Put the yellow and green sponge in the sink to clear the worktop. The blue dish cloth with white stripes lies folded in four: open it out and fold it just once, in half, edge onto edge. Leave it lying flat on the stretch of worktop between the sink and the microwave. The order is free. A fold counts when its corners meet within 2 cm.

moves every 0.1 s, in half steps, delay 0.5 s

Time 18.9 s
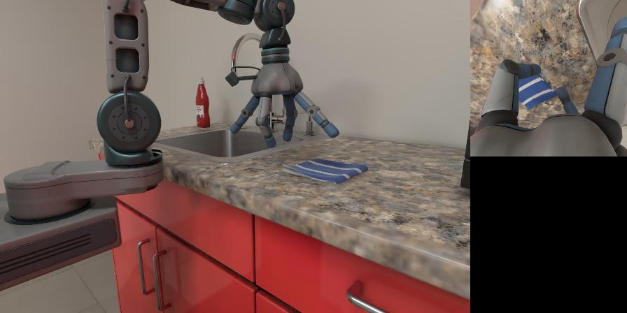C512 R526525417503600500563498577047t500469658i624500638m500536658r376500638e454445402

hold
R500500500m500499500
R498502500
R498514500
R498526500500498500500
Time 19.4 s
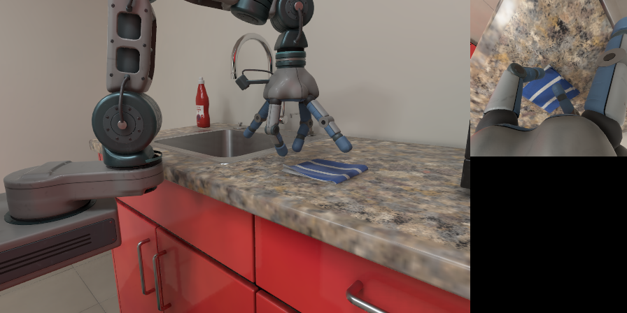C512 R529528408500600500574500568026t500478657i624500638m500523657r376500638e460445399

R496534501
R496532501
R496520501
hold
hold
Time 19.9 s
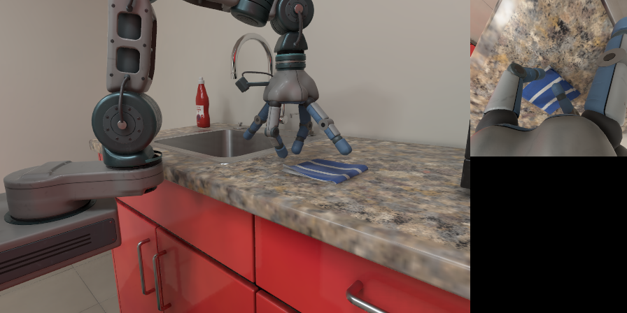C512 R529530408500600500574500568025t500478657i624500638m500522657r376500638e460445399

hold
hold
R500504500
R500508500
R500510500
R500510500
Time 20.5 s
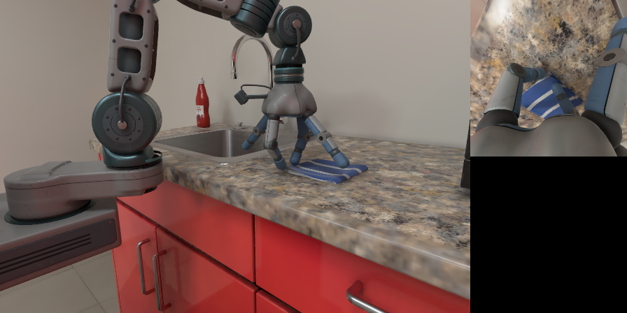C512 R528535408500600500573500568025t500478657i624500638m500522657r376500638e461445399

R500510500
R500500500
hold
hold
Rm500501501
hold
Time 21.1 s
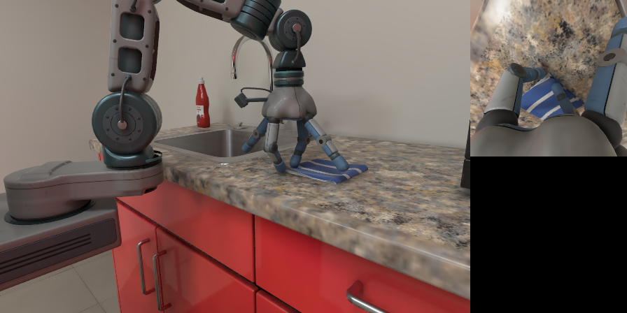C512 R528537408500600500573500568024t500478657i624500638m500522657r376500638e462445399

Rm500502501
Rt500503501m500498501
Rt500504500m500496500
Rt500505500m500495500
Rt500505500m500495500
Rt500505500m500495500
Rt500505500m500496500
Rt500505500m500496500
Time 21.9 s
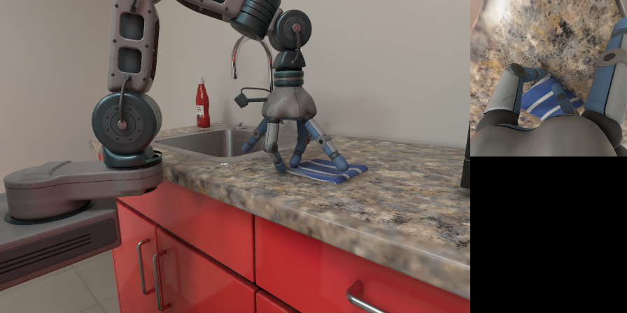C512 R528537408500600500573500568023t500479657i624500638m500521657r376500638e461445399

Rt500505500m500496500
Rt500505500m500495500
Rt500506500m500495500
Rm500494500
Rt500503498m500495498
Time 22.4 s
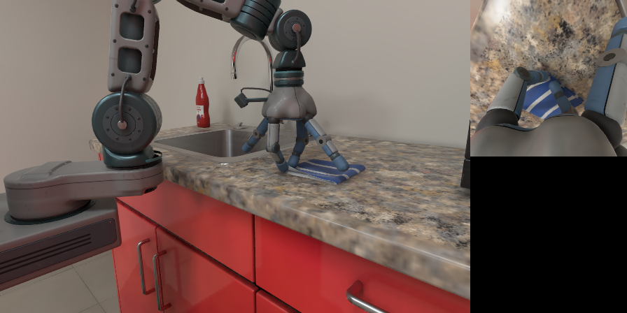C512 R528537408500600500573500568008t500487658i624500638m500514657r376500638e461445399

Rt500510494i498500502m500485492r503500503
Rt500517490i495500505m500477486r507500506
Rt500519489i493500506m500474483
Ri493500506m500474484r507500505
Ri493500505r507500505
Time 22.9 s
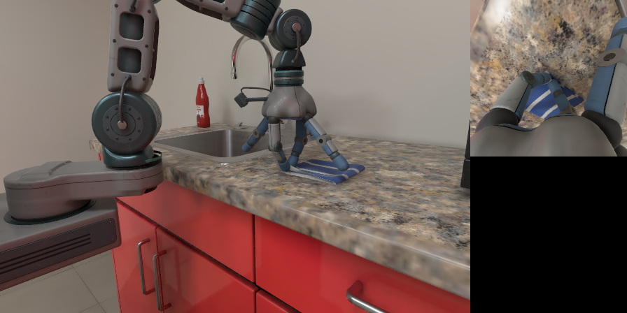C512 R528536408500600500573500568000t500492659i624500638m500511659r376500638e461445399

Ri493500505r507500505
Ri493500505r507500505
Ri493500505r507500505
Ri493500505r507500504
R500502498i496500503r507500504
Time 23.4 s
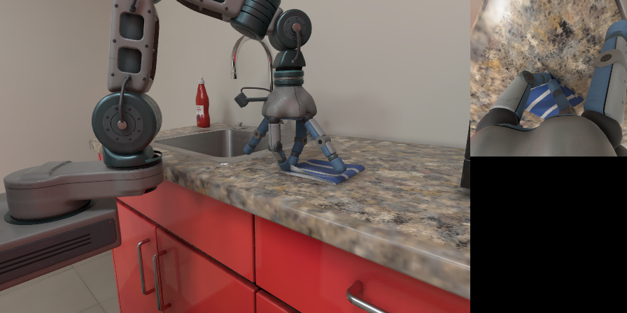C512 R528536408500600500573500568000t500492658i618500644m500510658r383500644e461445399

R502494498i499500500
R503484495i503500498r505500503
R509468491r504500502
R514454484
R515458481
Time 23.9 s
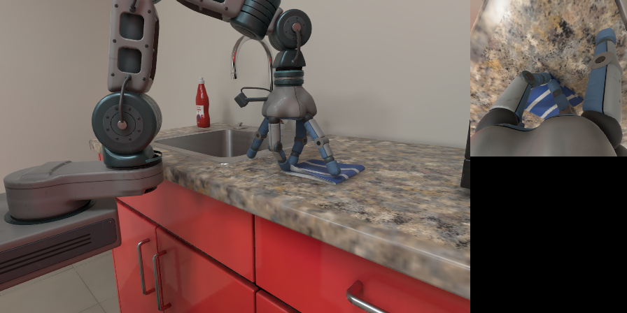C512 R528536408500600500573500568000t500492658i607500651m500510659r394500651e461445399

R516472483r501500500
R511486490r502500500
hold
hold
hold
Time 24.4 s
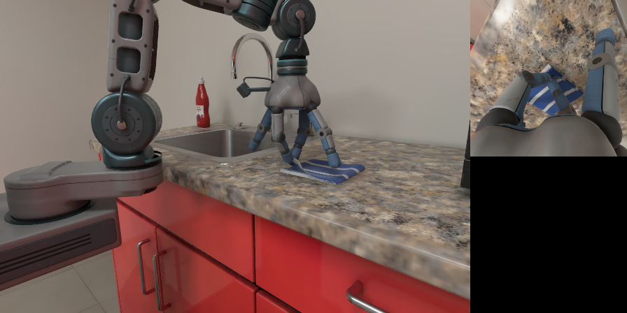C512 R530530406500600500573500568000t500492658i608500651m500510659r401500655e461445398

hold
R507492493
R517484481
R533474463
R547470448
R554478441
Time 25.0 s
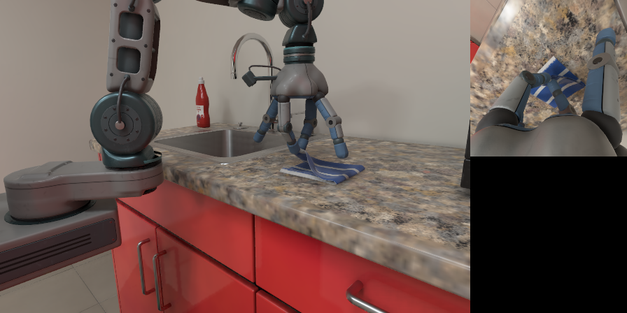C512 R532526403500600500573500568000t500492658i608500651m500510659r403500656e462446397

R557490438
R557508436
R555524439
R548536446
R542540455
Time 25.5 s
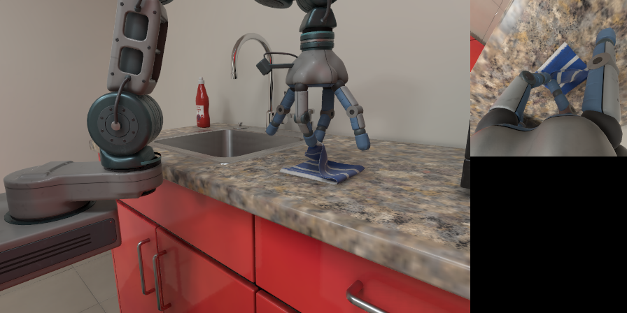C512 R540521395500600500573500568000t500492658i609500651m500510659r403500656e467447394

R530534469
R517522481
R507508491
R502502498
hold
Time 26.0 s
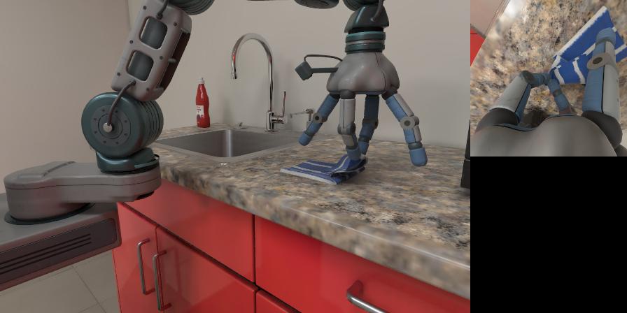C512 R555525379499600501573500568000t500492658i609500651m500510659r403500656e482453387

hold
hold
R500488500t500518490i501500499m500475484r499500500
R497478507t500505495i505500497m500489491r493500497
R486478526500498500500t500477501i507500495m500516498r485500492
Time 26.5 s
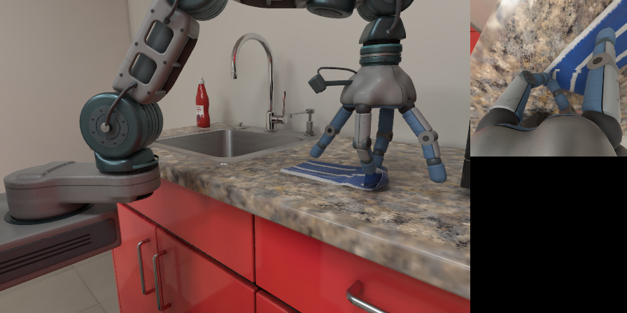C512 R558530376500600500573500568000t500492658i609500651m500510659r403500656e487456384

R474482553t500463500i513500489m500535499r480500487
R463490577498498500500t500467500m500537501
R453500590498496500500t500480498r489500492
R450504595t500492499i504500496m500510500
R450504595500498502500r496500497
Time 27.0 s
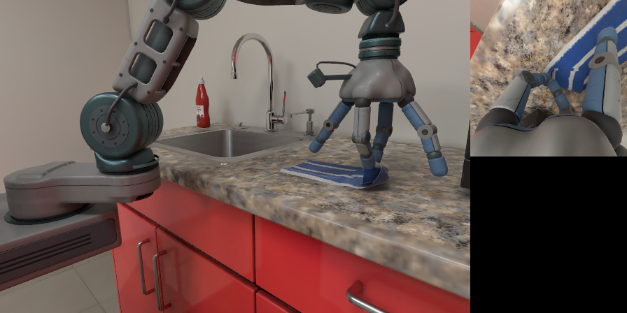C512 R558527377500600500573500568000t500492657i611500649m500510658r399500654e487455385

R455504590500496502500r496500497
R460504581
R469502560
R480500538
R493500517
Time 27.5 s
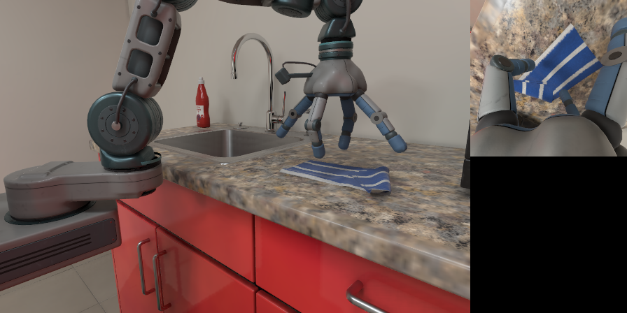C512 R546526398501600499571500570074t500453657i623500639m500547658r379500641e476450395

R499500504
hold
hold
Rt500498500m500502500
hold
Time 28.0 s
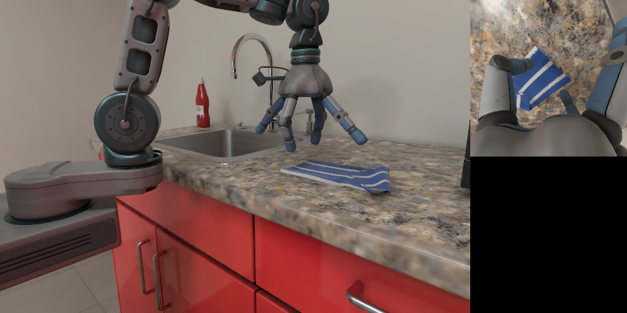C512 R538526414500600499570501571075t500453657i624500638m500547658r376500638e468447402

Rm500502500
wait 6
R500514500
R500530502
R502546502
R502550502
R500542500
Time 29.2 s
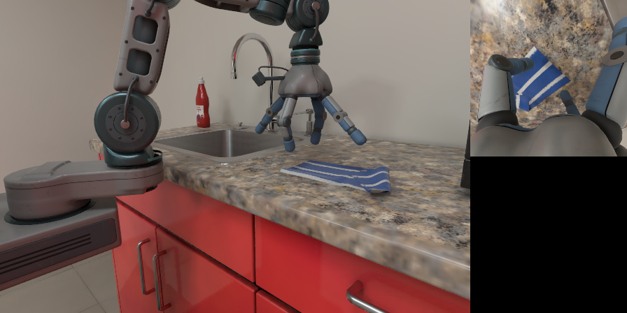C512 R538526415500600499570501571079t500451657i624500638m500549658r376500638e468447402

R500526500
R500512500
hold
hold
R497508496500504502500
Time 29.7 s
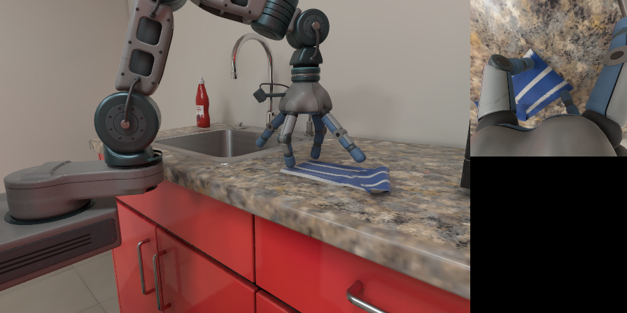C512 R538536415499600499570501571079t500451657i624500638m500549658r376500638e471448403

R495508491500508502500
R491508483498516500500
R488508476498524500500
R483508468498532502500
R482506464500536502500
R482506462500538502500
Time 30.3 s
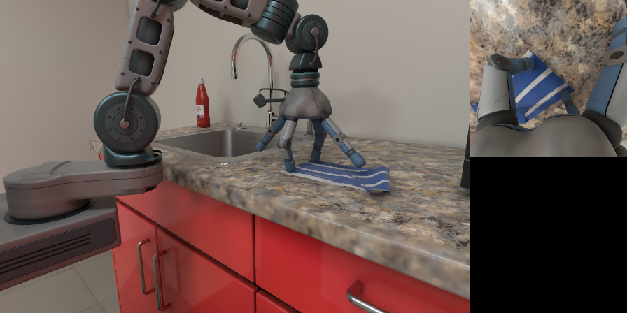C512 R538537415500600500571500571078t500451657i624500638m500549657r376500638e471448403

R482508462498538502500
R482506464498538502500
R482506464498538502500
R482506462500538502500
R482506462500538502500
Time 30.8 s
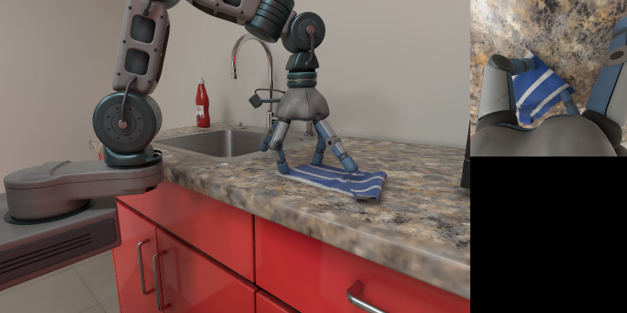C512 R535537409501600500585499553078t500452657i624500638m500550657r376500638e468447401

R482506462498538502500
R482506464498538502500
R480506465498538502500
R482506462500538502500
R482506462500538502500
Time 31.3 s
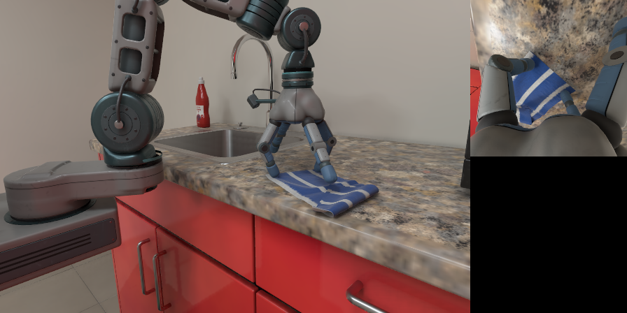C512 R531537400501600500598499522078t500452657i624500638m500550657r376500638e463446399

R482506462500538502500
R480506465498538502500
R480506465498536502500
R482506464500536502500
R482506462500538502500
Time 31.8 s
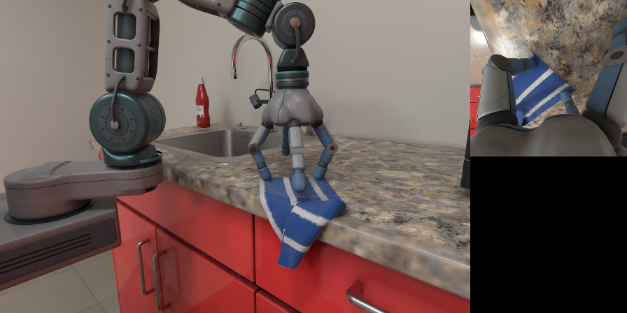C512 R527537391501600500599499488078t500452657i624500638m500550657r376500638e460445397

R482506462500538502500
R482506464500538502500
R485506468500534502500
R485506472498528502500
R488506478498522502500
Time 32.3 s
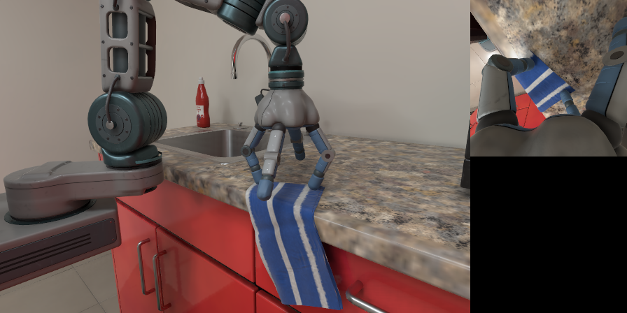C512 R523537381501600500590499457078t500452657i624500638m500549657r376500638e457445396

R492506485500514500500
R497506492500508500500
R497506496
hold
hold
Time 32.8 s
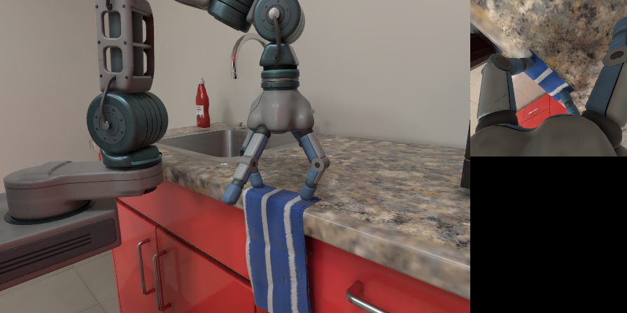C512 R519537373500600500573500431078t500451657i624500638m500548657r376500638e456445395

hold
hold
hold
hold
hold
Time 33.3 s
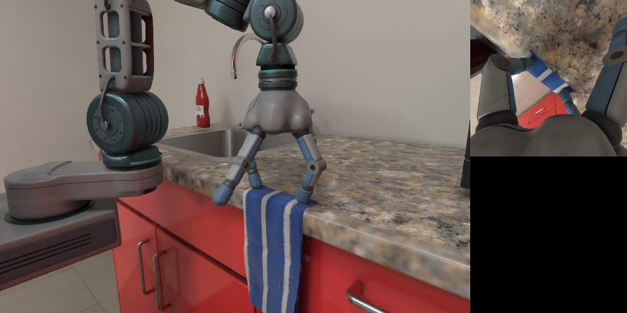C512 R518537371500600500568499426078t500451657i624500638m500548657r376500638e455445395

hold
hold
R507506505
R519506515
R535506531
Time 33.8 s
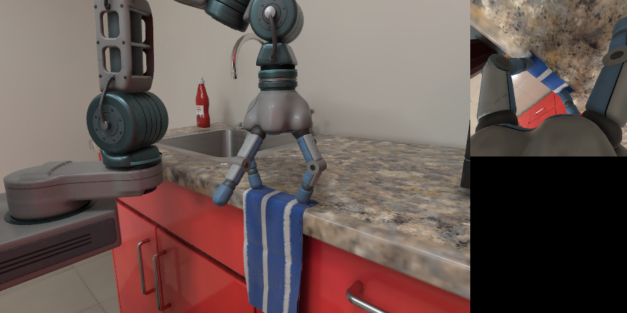C512 R518537371500600500568499426078t500451657i624500638m500548657r376500638e455445395

R550506545
R561506555
R568506562
R571506564
R571506564
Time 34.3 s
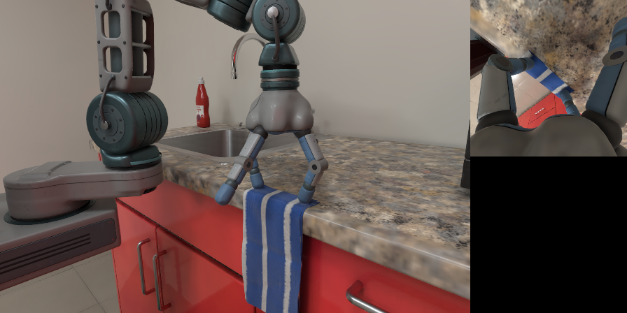C512 R519537372500600500568500426078t500451657i624500638m500548657r376500638e456445395

R571506566
R571508566
R571508566
R571508564
R566508559
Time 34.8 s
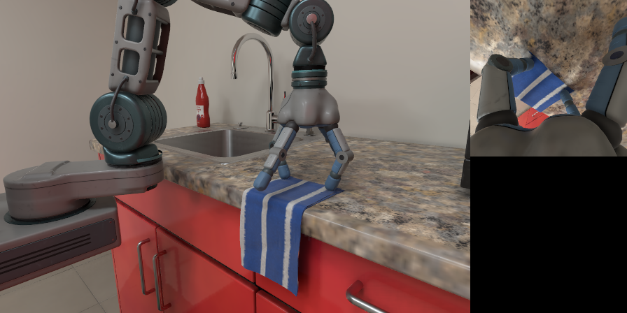C512 R535537386500600499567499426078t500451657i624500638m500548657r376500638e468447398

R557508552
R540508538
R526506524
R514494512
R507480505
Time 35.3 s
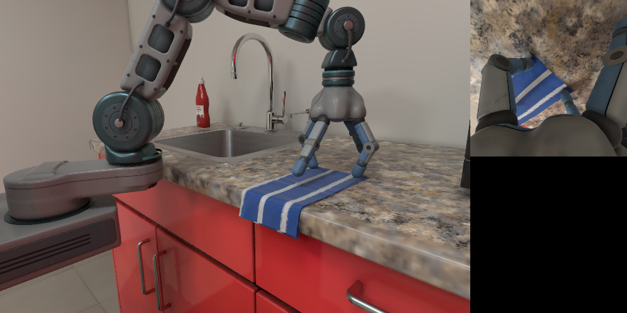C512 R553537403500600499567499426078t500451657i624500638m500548657r376500638e483454404

R502466502
R500460500i500500501
R500474500
hold
hold
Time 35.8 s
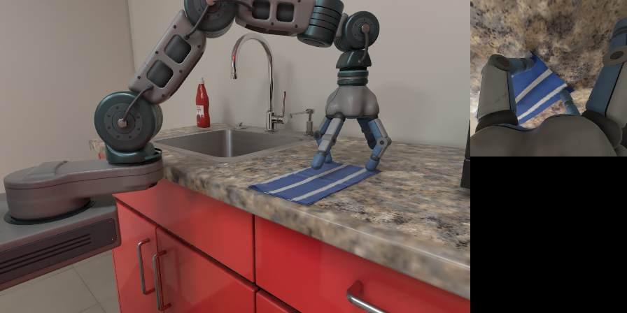C512 R562537412500600499568500426079t500451657i624500638m500549657r376500638e491460407

hold
hold
R500498500
hold
R498500500
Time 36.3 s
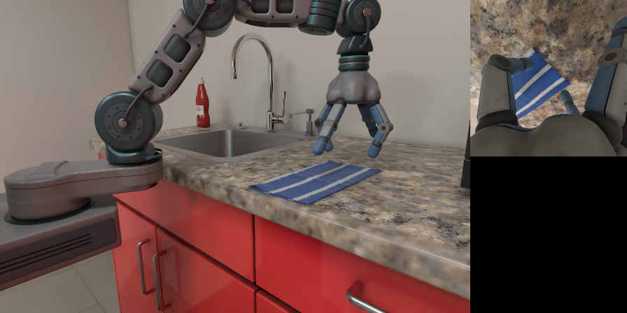C512 R562530412500600499568499426079t500451657i624500638m500549658r376500638e490459407

hold
R500500500
Rt500506500m500494500
R499500496502494500500t500512500m500488500
R496500490502486500500t500512500m500488500
R493500483500478500500t500512500m500488500
R491498481500470500500t500512500m500487500
R491498479500464500500t500512500m500487500
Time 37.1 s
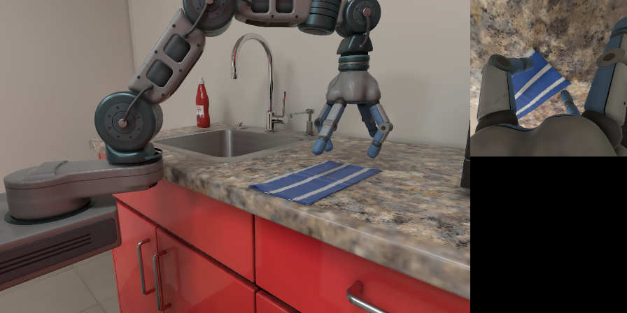C512 R562530412500600499568499426079t500451657i624500638m500549658r376500638e490459407

R490498475500464500500t500512500m500487500
R490498475500464500500t500511500m500488500
R490498477500464500500t500504498m500493497
R490500477498464502500t500504500m500495500
R490498475498464500500t500504498m500493497
